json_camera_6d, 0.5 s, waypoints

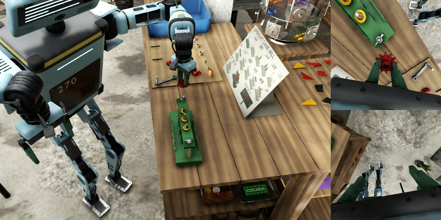R -321 101 796, 4 71 71, -61 58 -54, 110. L 83 -134 1278, 4 70 71, -68 -50 53, 25. Base. Camera 1012, -4 -71 -71
{"right": {"position": [-0.321, 0.101, 0.796], "rotation": [0.788, 0.414, -0.455, -0.614, 0.576, -0.540], "gripper": 0.110}, "left": {"position": [0.083, -0.134, 1.278], "rotation": [-0.728, 0.509, -0.459, -0.684, -0.498, 0.533], "gripper": 0.025}, "base": [0.000, 0.000, 0.000]}

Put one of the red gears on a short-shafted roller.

{"right": {"position": [-0.321, 0.101, 0.796], "rotation": [0.788, 0.414, -0.456, -0.614, 0.576, -0.539], "gripper": 0.110}, "left": {"position": [0.079, -0.049, 1.199], "rotation": [-0.815, 0.434, -0.385, -0.579, -0.558, 0.595], "gripper": 0.000}, "base": [0.000, 0.000, 0.000]}
